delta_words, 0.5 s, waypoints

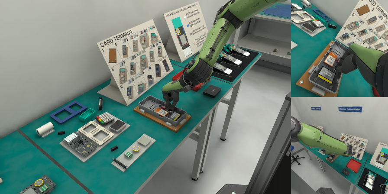R 105 581 768, 1 100 -1, -78 2 62, 0, tips 13 38 125, 17 48 125, 7 44 74, -10 40 65. Base. Camera 1443, 0 57 82, 100 0 0

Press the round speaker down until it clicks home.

R down 5 tipaway 0t503516495i501490496m500500497r500500498 B500500500
